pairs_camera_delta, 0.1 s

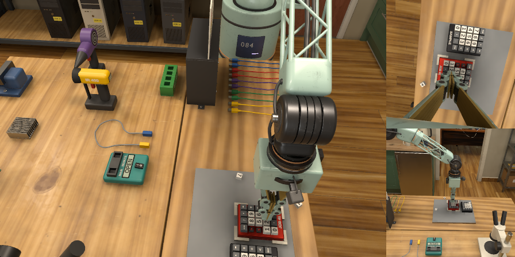R 189 211 779, 0 67 74, -100 -7 6, 0. Base. Camera 790, 0 -67 -75

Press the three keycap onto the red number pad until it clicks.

position x=+0 y=+5 z=+6 grip=+1 | base forward=+0 left=+0 turn_left=+0.0
